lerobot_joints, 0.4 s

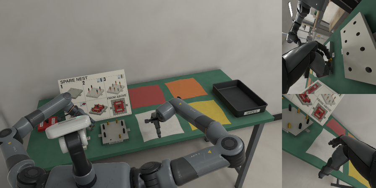R joints 60 106 -56 119 -90 51 -153, 501 -265 922, 0 0 -100, 99 17 0, 96, tips 17 -13 122, 29 106 123, 6 107 125, -18 107 121. L joints 74 60 -66 82 140 -76 -117, 592 118 868, 26 -42 -87, 74 66 -10, 0, tips 17 -34 107, 25 -57 109, 6 -44 68, -13 -41 60. Torso joints 519. Base. Camera -385 -206 1778, 82 1 -58, -2 -100 -6
{"right_j1.pos": 59.8, "right_j2.pos": 105.6, "right_j3.pos": -56.0, "right_j4.pos": 119.2, "right_j5.pos": -90.0, "right_j6.pos": 51.1, "right_j7.pos": -153.1, "right_grip.pos": 100, "right_thumb_x.pos": 16.8, "right_thumb_y.pos": -12.7, "right_thumb_z.pos": 121.9, "right_index_x.pos": 29.1, "right_index_y.pos": 106.0, "right_index_z.pos": 123.5, "right_middle_x.pos": 5.6, "right_middle_y.pos": 107.0, "right_middle_z.pos": 124.6, "right_ring_x.pos": -18.0, "right_ring_y.pos": 106.8, "right_ring_z.pos": 121.1, "left_j1.pos": 73.8, "left_j2.pos": 60.2, "left_j3.pos": -66.1, "left_j4.pos": 81.7, "left_j5.pos": 139.6, "left_j6.pos": -76.5, "left_j7.pos": -116.6, "left_grip.pos": 0, "left_thumb_x.pos": 16.7, "left_thumb_y.pos": -34.3, "left_thumb_z.pos": 107.3, "left_index_x.pos": 24.8, "left_index_y.pos": -56.7, "left_index_z.pos": 108.6, "left_middle_x.pos": 5.6, "left_middle_y.pos": -43.7, "left_middle_z.pos": 68.1, "left_ring_x.pos": -13.3, "left_ring_y.pos": -41.2, "left_ring_z.pos": 60.0, "t1.pos": 518.5, "forward.pos": 0.0, "left.pos": 0.0, "turn_left.pos": 0.0}

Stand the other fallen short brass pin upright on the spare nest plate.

{"right_j1.pos": 59.8, "right_j2.pos": 105.6, "right_j3.pos": -56.0, "right_j4.pos": 119.2, "right_j5.pos": -90.0, "right_j6.pos": 51.1, "right_j7.pos": -153.0, "right_grip.pos": 100, "right_thumb_x.pos": 16.8, "right_thumb_y.pos": -12.7, "right_thumb_z.pos": 121.9, "right_index_x.pos": 29.1, "right_index_y.pos": 105.9, "right_index_z.pos": 123.5, "right_middle_x.pos": 5.6, "right_middle_y.pos": 107.0, "right_middle_z.pos": 124.6, "right_ring_x.pos": -18.0, "right_ring_y.pos": 106.8, "right_ring_z.pos": 121.1, "left_j1.pos": 70.9, "left_j2.pos": 68.9, "left_j3.pos": -65.3, "left_j4.pos": 90.4, "left_j5.pos": 140.1, "left_j6.pos": -70.0, "left_j7.pos": -112.2, "left_grip.pos": 1, "left_thumb_x.pos": 17.9, "left_thumb_y.pos": -36.8, "left_thumb_z.pos": 106.0, "left_index_x.pos": 24.8, "left_index_y.pos": -54.8, "left_index_z.pos": 107.5, "left_middle_x.pos": 5.6, "left_middle_y.pos": -43.7, "left_middle_z.pos": 68.2, "left_ring_x.pos": -13.3, "left_ring_y.pos": -41.1, "left_ring_z.pos": 60.1, "t1.pos": 518.5, "forward.pos": 0.0, "left.pos": 0.0, "turn_left.pos": 0.0}
